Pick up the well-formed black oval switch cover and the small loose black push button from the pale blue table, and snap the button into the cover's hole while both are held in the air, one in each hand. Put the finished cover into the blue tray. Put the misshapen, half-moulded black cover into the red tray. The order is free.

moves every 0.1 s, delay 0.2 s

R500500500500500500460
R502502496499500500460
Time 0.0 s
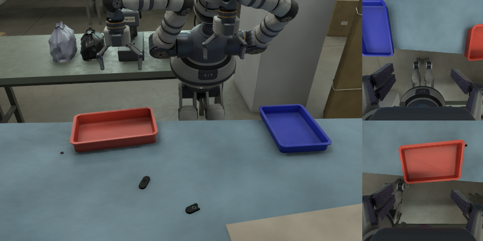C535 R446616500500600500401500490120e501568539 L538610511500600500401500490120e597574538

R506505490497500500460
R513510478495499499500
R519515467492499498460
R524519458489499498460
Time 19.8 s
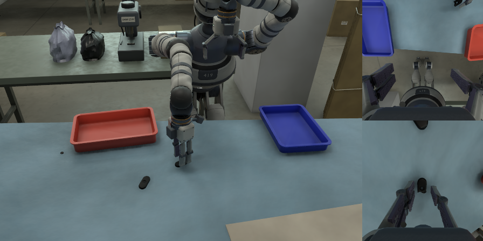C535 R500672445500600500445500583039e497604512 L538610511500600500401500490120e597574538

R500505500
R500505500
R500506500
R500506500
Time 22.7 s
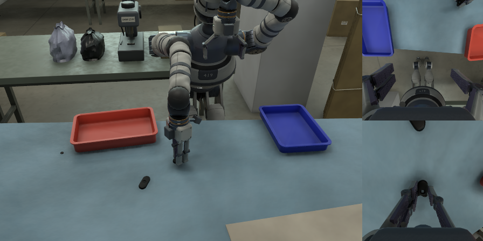C535 R495671447500600499444501583025e497598514 L538610511500600500401500490120e597574538

R454483530
R452484531501499501500
R452484532
R452484532
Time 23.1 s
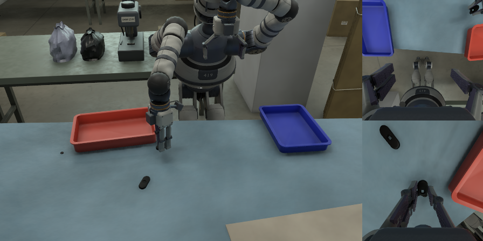C535 R478664458501600498444502583025e493583521 L538610511500600500401500490120e597574538

R452484531502499501500
R451485531
R451485531
R451485531e484486513
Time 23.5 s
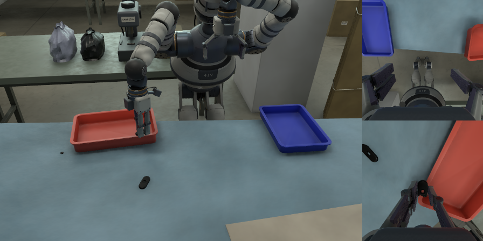C535 R457657472500600499442501582024e485573527 L538610511500600500401500490120e597574538

R455488529501499500500e493494506
R459493526e499500500
R469503519e501505495
R480512513e502508491
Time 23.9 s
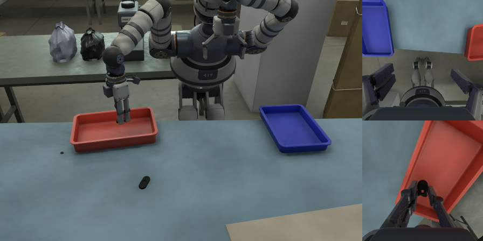C535 R440653483501600499442501581024e480569531 L538610511500600500401500490120e597574538

R490516506e504510490
R496514502500500501500e505508492
R499509500
hold
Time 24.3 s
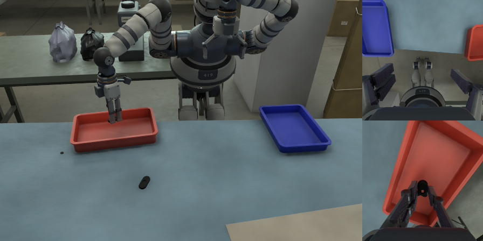C535 R436658485500600500442500581025e481573527 L538610511500600500401500490120e597574538

hold
hold
R500506500e504505496
R500514500e506510491
R500525500e503513488
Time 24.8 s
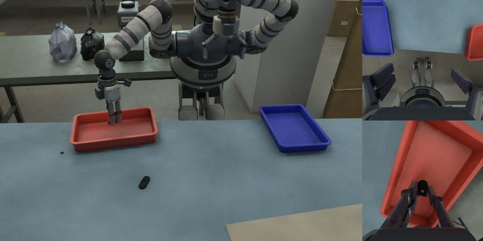C535 R436660485500600500442500581025e481574526 L538610511500600500401500490120e597574538

R500530500e498513489
R500530500
R500524500
R500514500
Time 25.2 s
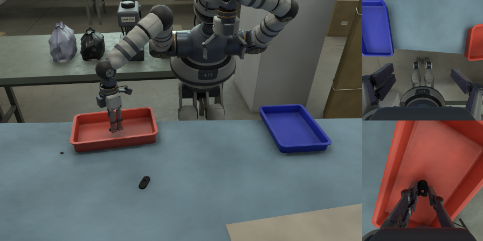C535 R436671485500600500442500581025e481579522 L538610511500600500401500490120e597574538

R500508501500500500513
hold
R500501500
hold
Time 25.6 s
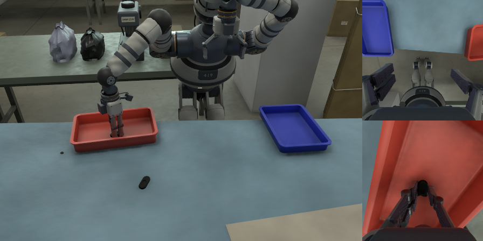C535 R436675485500600500442500581025e480581520 L538610511500600500401500490120e597574538

hold
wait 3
R500495500
R500488500499499500500
R500478500499498501500
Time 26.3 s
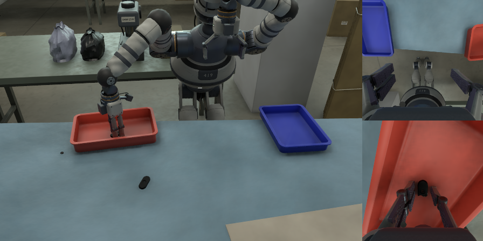C535 R436674485500600500442500581038e481580521 L538610511500600500401500490120e597574538

R500471500499498501500
R500466498499497501500
R502466496499496500469
R506473489498493500500
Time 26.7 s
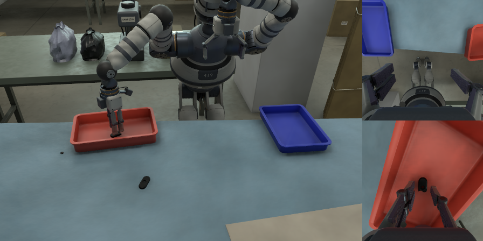C535 R436665485499600498440501580038e483575525 L538610511500600500401500490120e597574538

R510482479496490501500
R516494467495487502500
R520502458493484502500e506509492
R522507454492483502500
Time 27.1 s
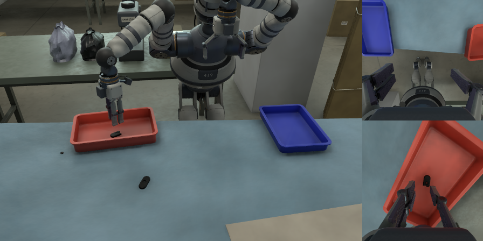C535 R440656477498600494430503571006e484574527 L538610511500600500401500490120e597574538

R523508453492482502500
R523509452492482503500
R523509452491482502500
R524509451491482502500
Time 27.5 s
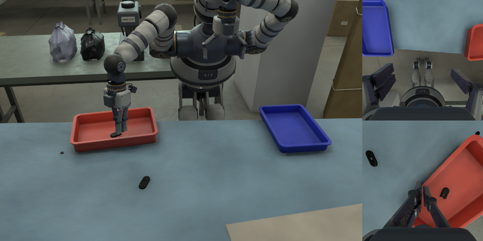C535 R448658461498599485416506554003e485579522 L538610511500600500401500490120e597574538

R524508452491482502500
R524509452491482502500
R523509452491482502500
R522510453491482502500
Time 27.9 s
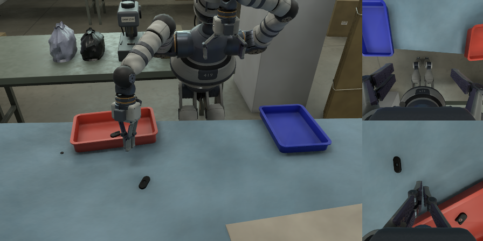C535 R457661442499597475405508532003e483588516 L538610511500600500401500490120e597574538

R521511457491484502500
R516514466493487501500
R511516476495491501500
R505515486496495500500
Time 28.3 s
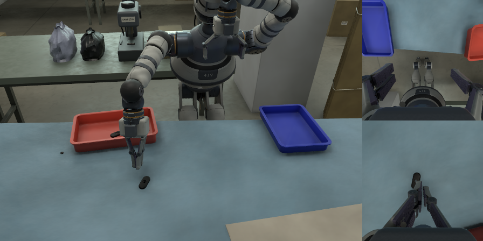C535 R467666424504594465400506507003e479602509 L538610511500600500401500490120e597574538

R502512494
hold
R500503499
hold
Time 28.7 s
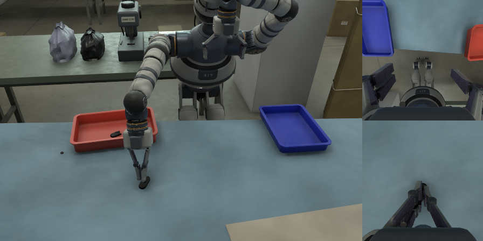C535 R468670421505593463400506502003e478607508 L538610511500600500401500490120e597574538

hold
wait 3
R500501500
R500503500
R500505500
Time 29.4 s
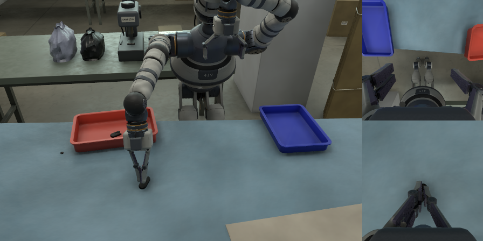C535 R468671420505592462400507502003e478607508 L538610511500600500401500490120e597574538

R500505500
R500505500
R500505500
R500505500
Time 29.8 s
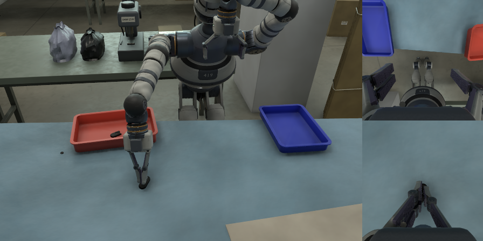C535 R468672420505592462400507502003e478608508 L538610511500600500401500490120e597574538

R500500500
hold
hold
hold
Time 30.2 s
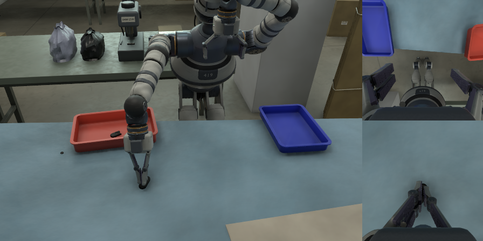C535 R468673420505592462400507502003e478608508 L538610511500600500401500490120e597574538

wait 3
R500501500
R500502501
R500502503501500500500
R500502506
R500502510502500500500
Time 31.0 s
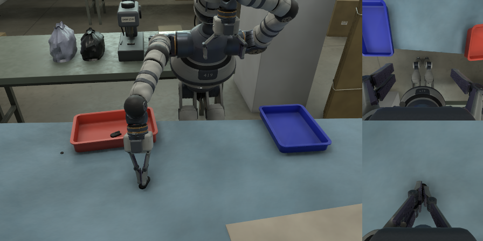C535 R468673421505593462400507502003e478607508 L538610511500600500401500490120e597574538

R501502515503500500500
R501502520504500500500
R502502524505500500500
R502503526506500500500
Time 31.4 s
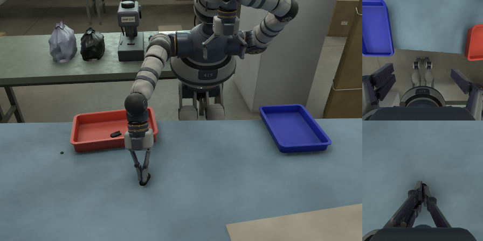C535 R469673427505594466400507502003e480601510 L538610511500600500401500490120e597574538

R501503526506500500500
R501503522506500500500
R501502518505500500500
R501502513504500500500
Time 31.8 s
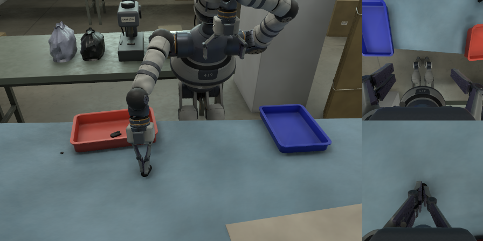C535 R469673437505596472400506503003e483594513 L538610511500600500401500490120e597574538

R500502509503500500500
hold
hold
hold
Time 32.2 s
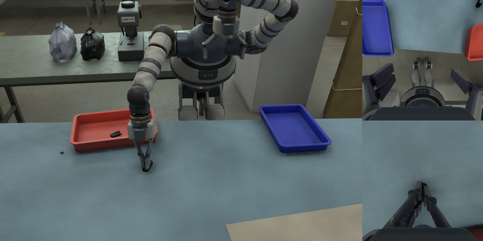C535 R469674440505597475400506503003e484592514 L538610511500600500401500490120e597574538

R500498500501501500500
R500495501503503500535
R501492503506507500500
R501493505509511501500
R502497507513514501500
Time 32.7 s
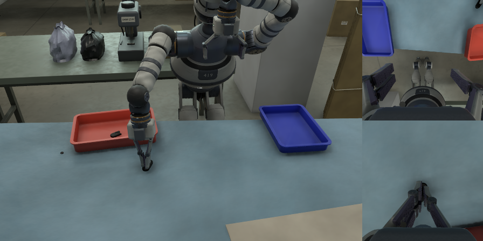C535 R469672440505597478400506506003e484593513 L538610511500600500401500490120e597574538

R502501508515516501500
R501504507513514501500
R501503505508510501500
R500502503504505500500
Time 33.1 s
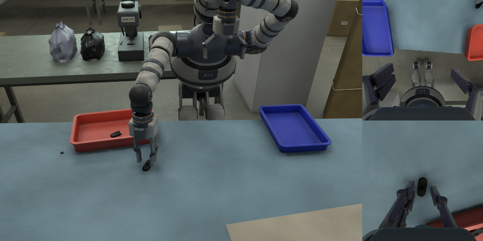C535 R470671443501600494403502526038e484601510 L538610511500600500401500490120e597574538

hold
R500501500501500500500
hold
hold
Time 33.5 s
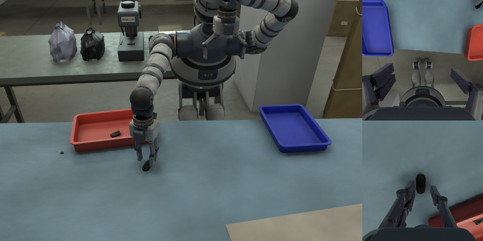C535 R470672444500600500405500532038e483603509 L538610511500600500401500490120e597574538

hold
R500501498
R501504497500501500500
R502507496
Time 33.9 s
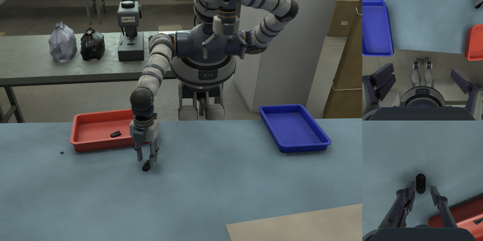C535 R470672444500600500405500532038e483604509 L538610511500600500401500490120e597574538

R502509497
R501508498
R500506499
hold
